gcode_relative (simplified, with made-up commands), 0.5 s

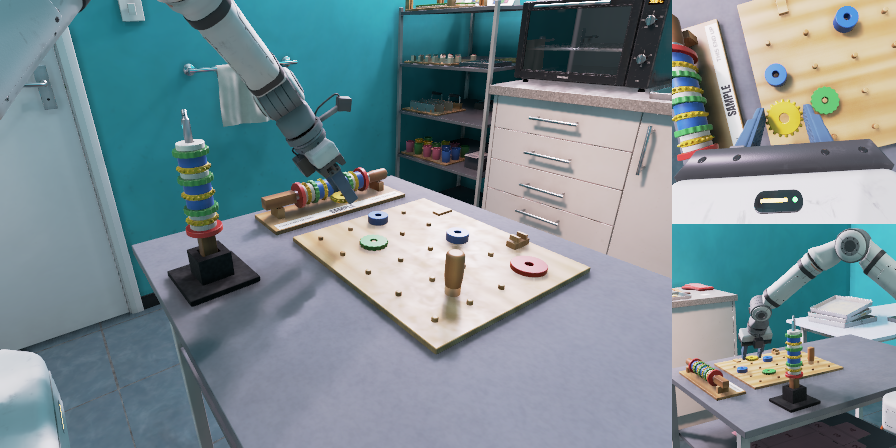R 688 311 97, 50 -11 -86, -22 -97 -1, 50. Base. Camera 227 -328 389, 51 75 -42, 81 -58 -4

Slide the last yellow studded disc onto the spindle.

G91 G1 X-49.9 Y-0.4 Z106.2 A0.2 B0.4 C-19.5 S39.5
